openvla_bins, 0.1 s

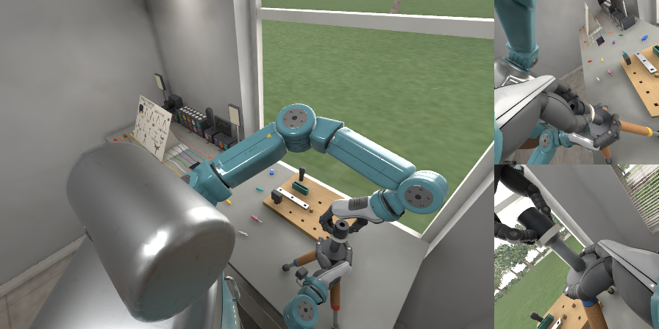R 247 229 680, 10 -58 81, 99 3 -10, 35, tips 16 21 124, 24 75 124, 6 68 124. L 242 167 588, 7 76 65, 92 20 -33, 29, tips 23 -28 124, 23 -71 125, 5 -71 124. Base. Camera 863, -6 -76 -65

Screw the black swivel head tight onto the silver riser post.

128 128 128 128 128 128 55 128 128 128 128 128 128 128 128 128 128 127 127 127 123 124 81 128 129 128 128 127 128 128 128 128 128 128 128
